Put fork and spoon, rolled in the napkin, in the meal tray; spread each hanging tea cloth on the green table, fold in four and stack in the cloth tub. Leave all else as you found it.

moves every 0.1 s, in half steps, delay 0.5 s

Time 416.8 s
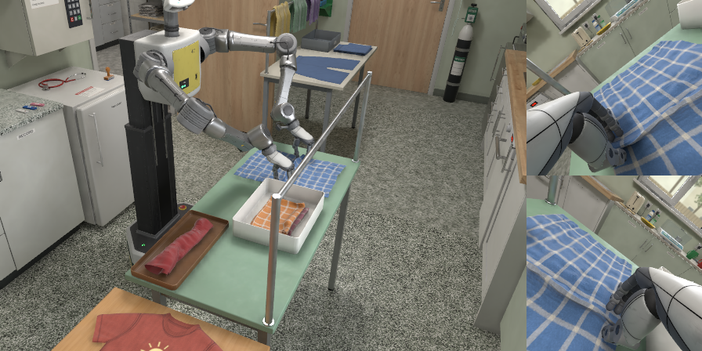C531 R533752660501600500592499461022t515526634i525563635m507566635r488562631e447661619 L558752716502600500408502539016t515472635i525441636m506438635r489439632e534644795

Rt501507500i500495499m500495500r500496500 Lt502488497i499504498m500503498
Rt501508500m500495500 Lt503477493i497509497m500506497
Rt500502499m500495500 Lt504466488i496513494m500508495
Rt501510497i499496499m500497499 Lt504465486i496513493m499510495
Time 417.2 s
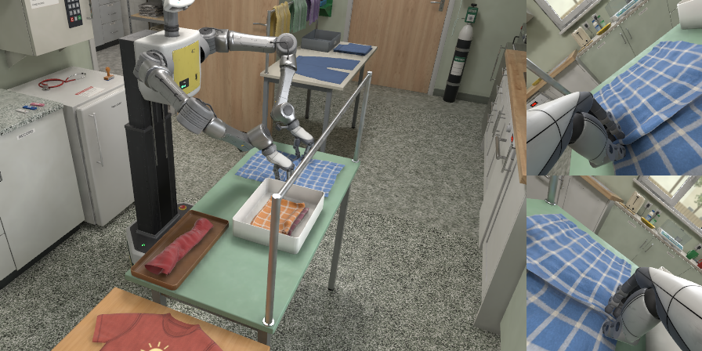C531 R533752660501600500592499461010t516532635i525557636m507560635r488556632e447661619 L558752716502600500408502539006t516467636i526447636m506443636r489446632e534644795

Rt503522493i497490496m499494497 Lt504467486
Rt504532488i496485493m499492495 Lt504468486i497517492m499508496
Rt504534486i495484492m499491495 Lt504468486
Rt504533486 Lt504469487i496517492
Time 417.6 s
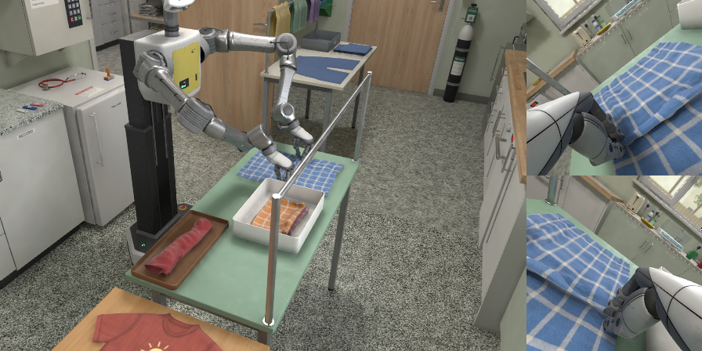C531 R533752660502600500592499461002t516536636i525553635m507555636r488552632e447661619 L558752716502600500408502539001t516464635i525450634m507445636r489449632e534644795

Rt504532486 L498506501t504469487
Rt504532486 Lt504469487
Rt504532487i494485493 Lt504469487
Rt504532486 Lt504469487
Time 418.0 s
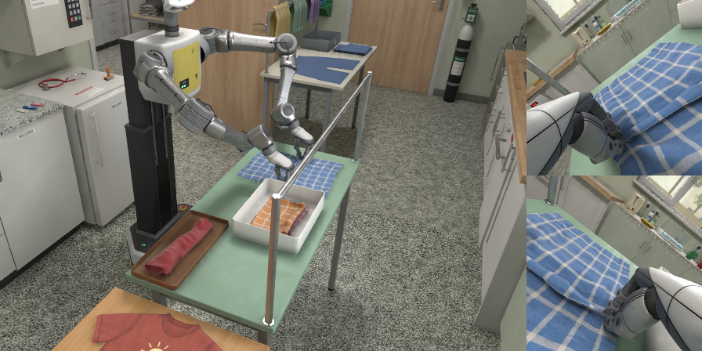C531 R533752660502600500592498461000t516538635i523553635m507554636r488551632e447661619 L558752716502600500408502539000t516462635i524448635m506446635r489449632e534645795

Rt504532487 Lt504469487
Rt504532487 Lt504469487
Rt504532486 Lt504469487
Rt504532486 Lt504469487
Rt504532486m499490495 Lt504469487
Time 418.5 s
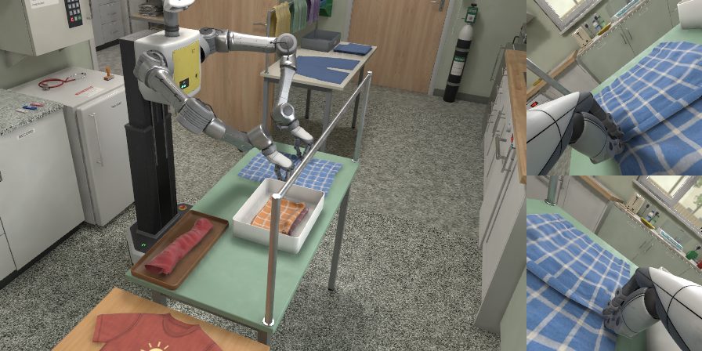C531 R533752660502600500592498461000t517539635i527551635m507554635r488551632e447661619 L558752716502600500408502539000t517461635i526449635m506446635r489449632e534645795

Rt504532486 Lt504469487
Rt504532486 Lt504469487
Rt504532486 Lt504469487
Rt504532486 Lt504469487
Rt504532486 Lt504469487
Rt504532486 Lt504469487
Rt504532486 Lt504469487
Rt504532486 Lt504469487
Rt504532486 Lt504469487
Rt504532486 Lt504469487
Rt504532486 Lt504469487
Rt504532486 Lt504469487
Rt504532486 Lt504469487
R497506499t504532486 Lt504469487
R497500499t504532486 L498498501t504469487
R499490498t504532486 L498488501t504469487
R499472498t504532486e504476499 L498472501t504469487e501476502
R496454501t504531486 L497454503t504469487e499464504
R495442504t504531486 L496440501t504469487e499452503
R495436504t504531486 L494436502500502500500t504470487e497448503
R497430499499498503500t504531486 L494432500t504470487e496442506
R496436499499496503500t504531487 L490436503501500502500t504470487e494446506
